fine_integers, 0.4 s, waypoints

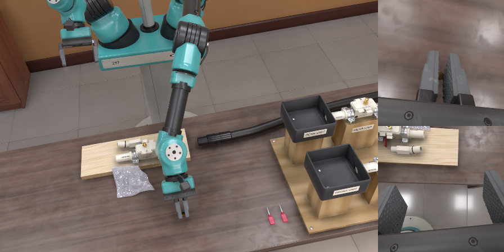R 489 -211 309, 70 3 -71, 22 -96 18, 94. L 956 67 44, 70 5 -71, 8 -100 0, 10. Camera 1591 114 1085, -69 0 -73, 10 99 -9
48888,-21112,30904,28038,4230,11491,9400,95572,6744,4413,-28809,-1091,-11779,995

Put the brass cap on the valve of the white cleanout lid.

48883,-21107,30912,28036,4228,11492,9400,91593,5444,12333,-28799,-1084,-11788,712
